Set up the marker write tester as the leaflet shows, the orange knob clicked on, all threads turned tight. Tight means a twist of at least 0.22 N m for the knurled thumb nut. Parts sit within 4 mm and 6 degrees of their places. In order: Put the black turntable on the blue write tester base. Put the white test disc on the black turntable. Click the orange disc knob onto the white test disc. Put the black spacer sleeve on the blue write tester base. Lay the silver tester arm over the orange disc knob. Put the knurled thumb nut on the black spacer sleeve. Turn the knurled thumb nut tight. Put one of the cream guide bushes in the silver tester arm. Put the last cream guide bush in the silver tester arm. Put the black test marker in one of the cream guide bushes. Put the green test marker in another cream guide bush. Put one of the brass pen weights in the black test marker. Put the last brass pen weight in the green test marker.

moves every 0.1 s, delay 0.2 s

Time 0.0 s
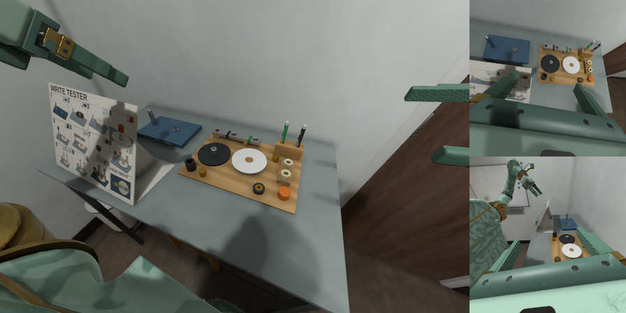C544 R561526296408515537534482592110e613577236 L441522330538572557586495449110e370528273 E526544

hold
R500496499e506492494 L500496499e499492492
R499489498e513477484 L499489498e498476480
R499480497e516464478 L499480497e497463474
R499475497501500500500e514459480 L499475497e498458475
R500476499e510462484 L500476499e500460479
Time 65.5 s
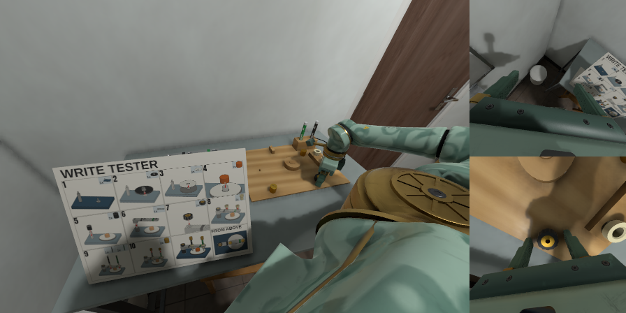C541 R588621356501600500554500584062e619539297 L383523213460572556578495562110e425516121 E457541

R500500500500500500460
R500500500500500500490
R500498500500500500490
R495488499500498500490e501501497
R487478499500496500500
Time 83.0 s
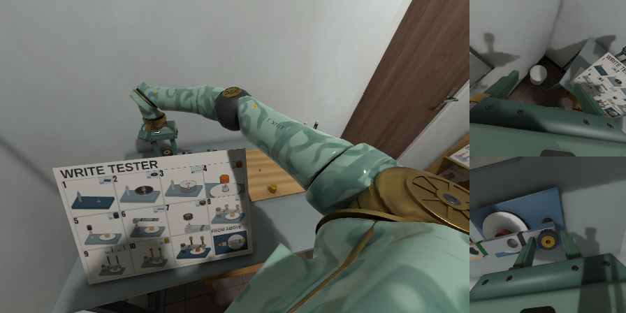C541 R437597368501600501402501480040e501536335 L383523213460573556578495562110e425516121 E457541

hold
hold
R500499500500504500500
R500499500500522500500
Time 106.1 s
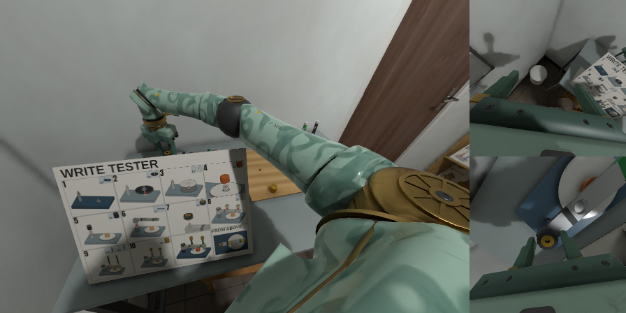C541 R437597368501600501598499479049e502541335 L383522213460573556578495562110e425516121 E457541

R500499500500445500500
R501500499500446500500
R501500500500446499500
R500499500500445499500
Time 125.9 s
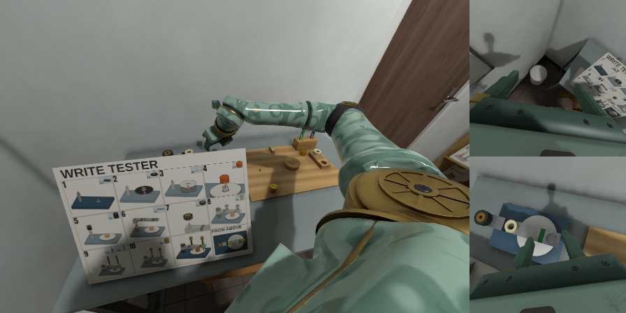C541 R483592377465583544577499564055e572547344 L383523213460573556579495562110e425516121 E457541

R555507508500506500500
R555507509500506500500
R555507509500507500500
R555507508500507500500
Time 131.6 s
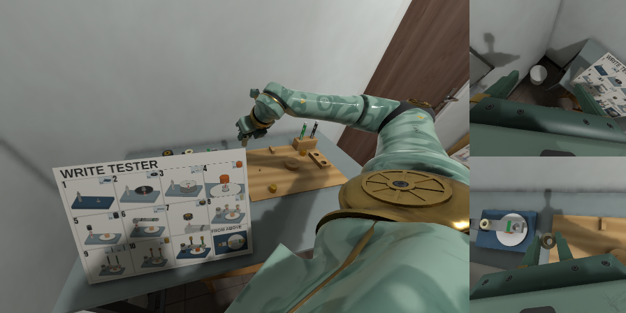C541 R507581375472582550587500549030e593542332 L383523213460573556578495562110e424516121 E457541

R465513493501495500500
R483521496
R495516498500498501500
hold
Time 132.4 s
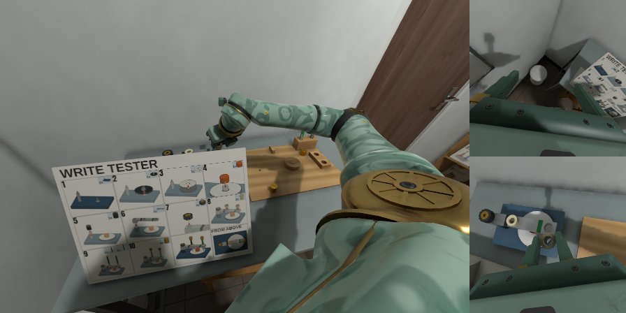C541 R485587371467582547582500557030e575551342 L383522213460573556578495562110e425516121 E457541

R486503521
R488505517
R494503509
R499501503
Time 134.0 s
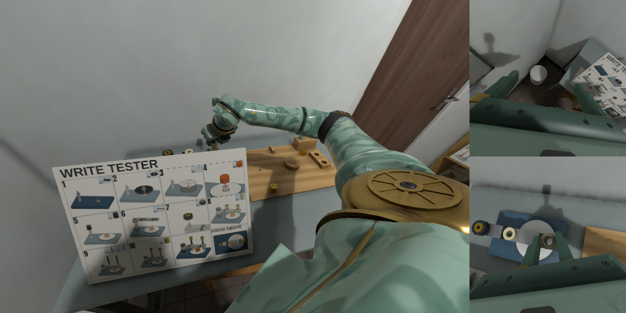C541 R480591379468582548582498557030e569554344 L383522213460573556578495562110e425516121 E457541

R500506500
R500505500
R500505500
R500505500
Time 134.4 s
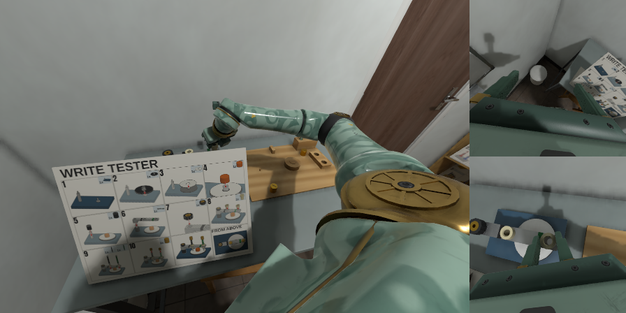C541 R480593379468582548582498557030e569554344 L383522213460573556578495562110e425516121 E457541

R500506500
R501506500
R501505500
R500505500
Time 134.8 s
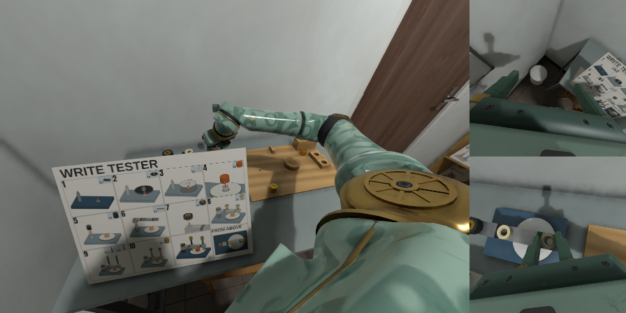C541 R480596379468582547582498557030e569555344 L383522213460573556578495562110e425516121 E457541

R500505500
hold
hold
hold
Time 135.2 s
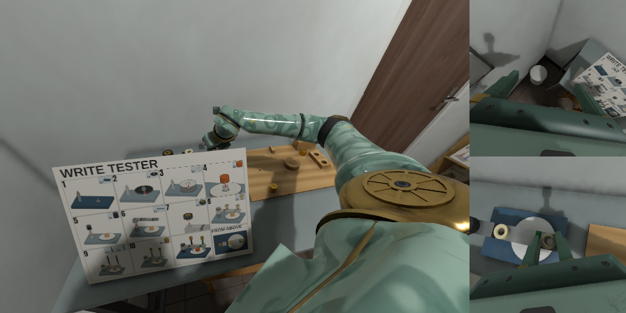C541 R480598379468582548582499557030e569556343 L383522213460572556578495562110e424516121 E457541

R501502500
R501501500500500500518
hold
R500500500
hold
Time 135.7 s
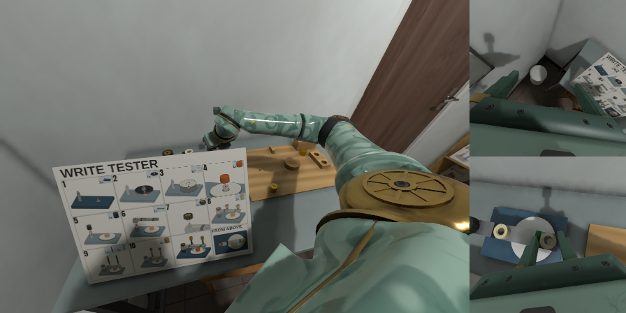C541 R481598379468582548582499557048e569556343 L383522213460573556578495562110e425516121 E457541

R500498500
R501487500
R505475501500501500490
R522475507500502500500
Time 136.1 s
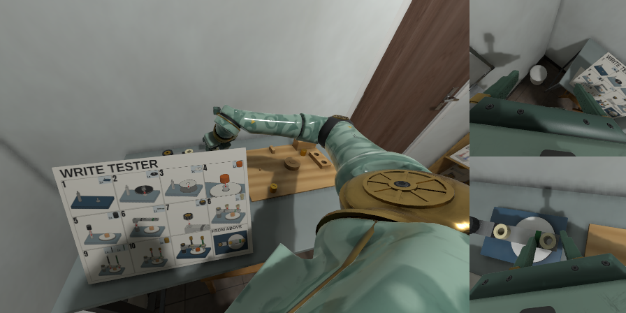C541 R481597379468582548582499557048e569556343 L383522213460573556578495562110e425516121 E457541

R540482513500504500500
R551490516500505500500
R554495517500505500500
R554496517500505500500
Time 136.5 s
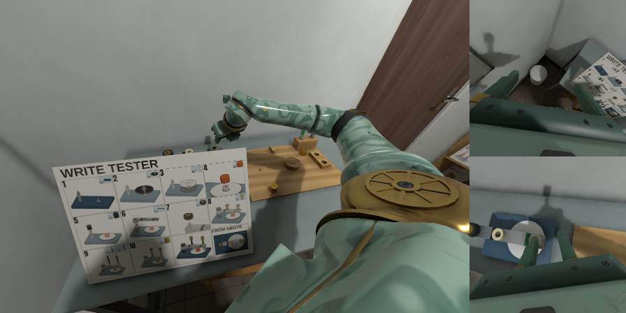C541 R492588382470582549584499554038e576551342 L383522213460573556578495562110e425516121 E457541

R554496517500505500500
R554496518500505500500
R555497518500505500500
R554497517500505500500
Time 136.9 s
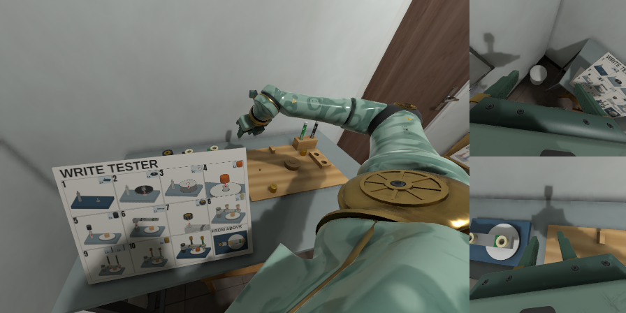C541 R514586389473582551588499548038e593544333 L383522213460572556579495562110e425516121 E457541

R554497517500505500500
R553496517500506500500
R554496517500506500500
R554497517500505500500e513491482
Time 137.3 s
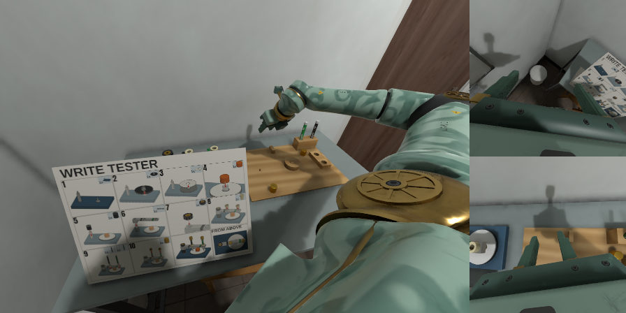C541 R537585397477581553591499541038e604534322 L383522213460572556579495562110e424516121 E457541

R555496517500505500500
R554496517500505501500
R554497517500505500500
R554496518501506500500
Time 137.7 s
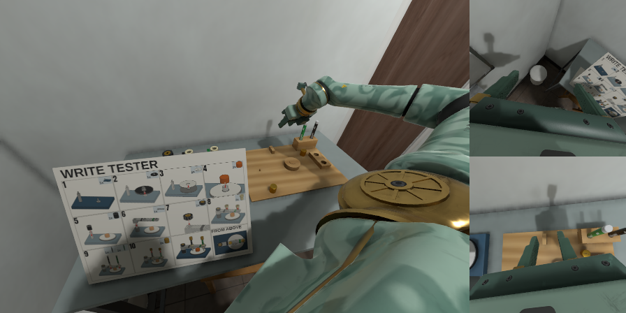C541 R556584403480581554594500535038e609530315 L383523213460572556578495562110e424516121 E457541

R554496518501506500500
R553496517500505500500
R551496516500505500500
R542497513500504500500
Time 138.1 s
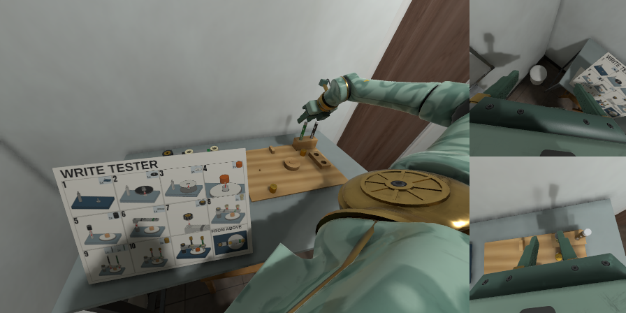C541 R582583411484581556596500527038e611528311 L383523213460572556579495562110e424516121 E457541

R530498509500503500500
R516499505
hold
hold
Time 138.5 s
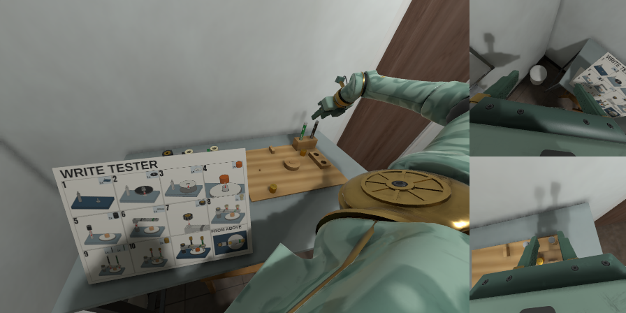C541 R597581415486581557597501522038e610529313 L383523213460572556579495562110e424516121 E457541

hold
R500508500e501506499
R500517501
R500522501
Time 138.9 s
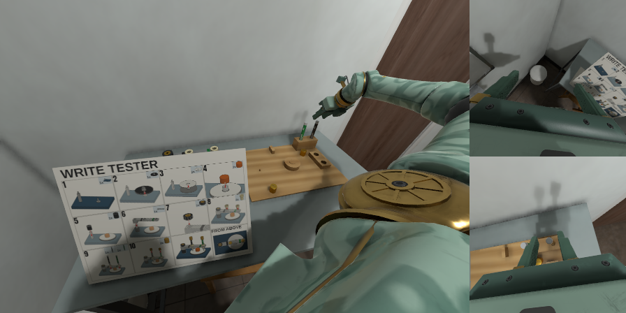C541 R598582416487581557598500522038e610530313 L383523213460572556578495562110e424516121 E457541

R500523500500501499500
R500521500
R500518500
R501511500
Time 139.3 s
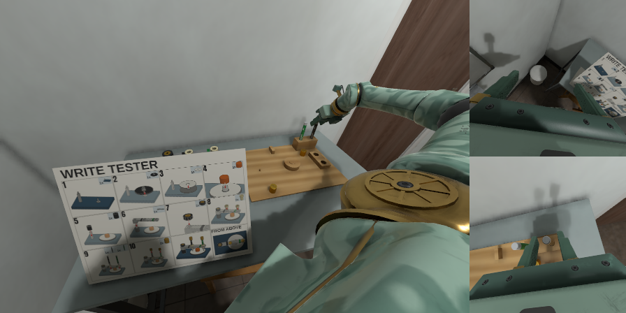C541 R598591416488581557598500521038e610532314 L383523213460573556578495562110e424516121 E457541

hold
hold
hold
hold
R499499501500500500485
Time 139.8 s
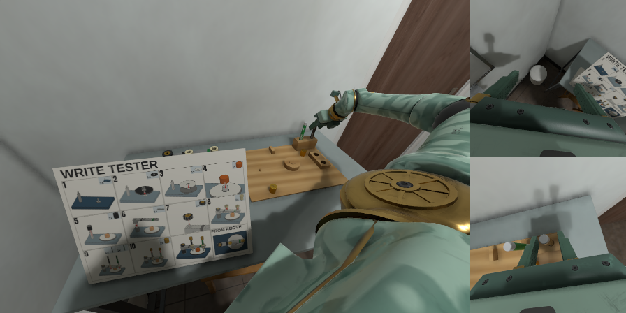C541 R598595416488581557598500521038e609533315 L383523213460572556578495562110e424516121 E457541

R498499502500500500473
R498499501
R498497501
R499486500
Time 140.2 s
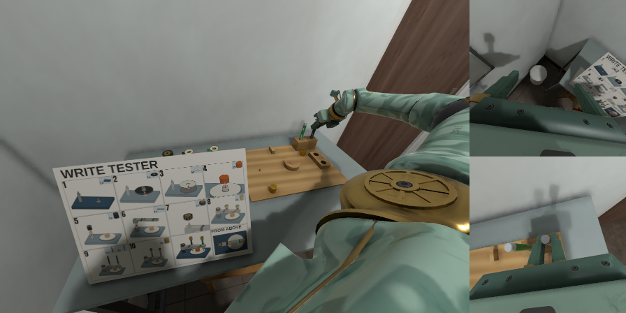C541 R598595417488581557598499521014e609533315 L383523213460572556578495562110e424516121 E457541

R500474500501499501496
R500465499
R498462497
R486468487500497500500
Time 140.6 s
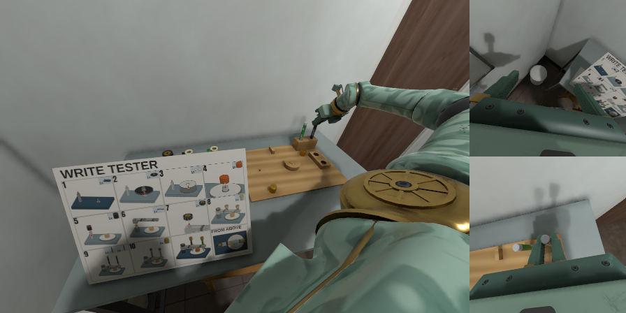C541 R598588417487581557598500522014e610532314 L383523213460573556578495562110e424516121 E457541

R472476476500493499500
R463485467500490500500e511491477
R458492462499489500500
R456496461499489501500
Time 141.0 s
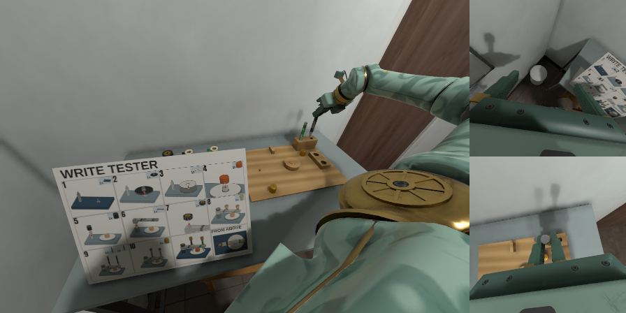C541 R590576410485581557596499528013e612527309 L383523213460573556578495562110e424516121 E457541

R455497461499489501500
R455497461500488501500
R455496460500488500500e504497488
R455496460499488500500e503499491
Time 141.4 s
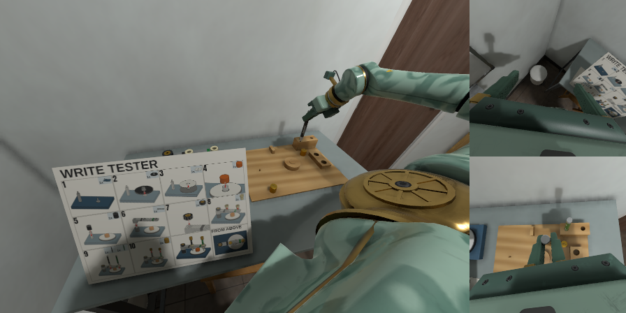C541 R572573394476581554591499542013e616523301 L383522213460573556578495562110e424516121 E457541

R455496462499489500500e502499495
R453497465499488501500
R450496469500488501500
R446497474499488501500
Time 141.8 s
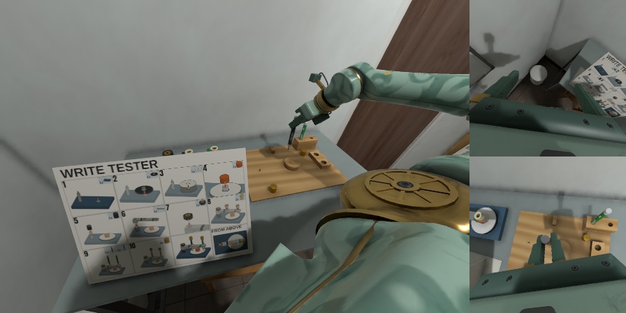C541 R553572379468581549583499556013e617522296 L383522213460573556578495562110e424516121 E457541

R445496479499488500500
R443496486500488500500
R442495491500488501500
R442495496500488501500
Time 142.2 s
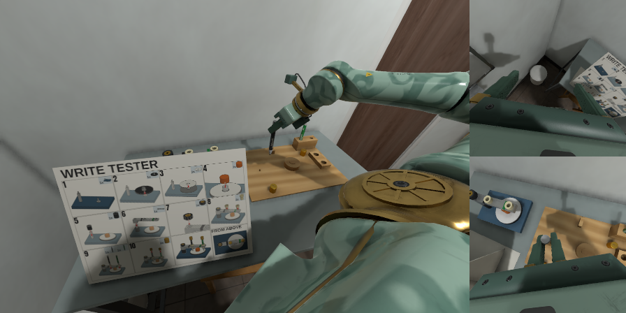C541 R531570369460581543572499569013e614523304 L383523213460573556578495562110e424516121 E457541

R443495499500489501500
R443496501500489500500
R443495501501489500500
R442495501501489501500e446533538
